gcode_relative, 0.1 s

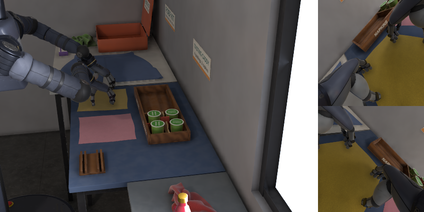R 456 175 28, 0 0 -100, 100 10 0, 74, tips 15 3 124, 21 91 126, 4 92 125, -12 92 122, -28 93 108. L 485 349 28, 0 0 -100, -91 42 0, 74, tips 15 -2 124, 21 -91 126, 4 -92 125, -13 -92 121, -27 -94 108. Base. Camera 244 -1779 960, 23 87 -44, 97 -26 -1

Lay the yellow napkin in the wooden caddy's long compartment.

T1 G91 G1 X0.4 Y-0.3 Z-4.1 A0.0 B0.0 C0.0 S74.3
T2 G91 G1 X0.0 Y0.1 Z-3.5 A0.0 B0.0 C0.0 S74.6
